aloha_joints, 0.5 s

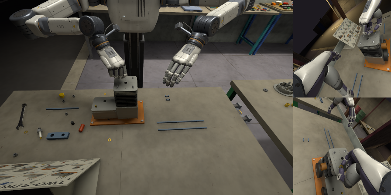R joints 69 47 -74 122 60 -65 31, 482 -83 229, 0 0 -100, 72 70 0, 2, tips 18 33 106, 18 58 108, 6 43 70, -10 41 62, -22 40 56. L joints 103 59 -110 114 81 -33 15, 545 154 273, 12 -13 -98, -69 70 -18, 96, tips 15 19 119, 21 -112 121, 4 -112 122, -12 -113 118, -28 -111 98. Torso joints 730. Base. Camera 992 -19 626, -69 10 -72, 9 99 5
[1.800, 1.022, -1.925, 1.992, 1.416, -0.571, 0.270, 1.00, 0.015, 0.019, 0.119, 0.021, -0.112, 0.121, 0.004, -0.112, 0.122, -0.012, -0.113, 0.118, -0.028, -0.111, 0.098, 1.199, 0.827, -1.289, 2.129, 1.046, -1.134, 0.533, 0.02, 0.018, 0.033, 0.106, 0.018, 0.058, 0.108, 0.006, 0.043, 0.070, -0.010, 0.041, 0.062, -0.022, 0.040, 0.056, 0.730, 0.000, 0.000, 0.000]

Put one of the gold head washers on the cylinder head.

[1.799, 1.022, -1.925, 1.991, 1.416, -0.570, 0.269, 1.00, 0.015, 0.019, 0.119, 0.021, -0.112, 0.121, 0.004, -0.112, 0.122, -0.012, -0.113, 0.118, -0.028, -0.110, 0.098, 1.189, 0.829, -1.293, 2.121, 1.051, -1.128, 0.525, 0.01, 0.018, 0.034, 0.106, 0.019, 0.056, 0.107, 0.006, 0.043, 0.070, -0.010, 0.041, 0.063, -0.021, 0.039, 0.057, 0.729, 0.000, 0.000, 0.000]
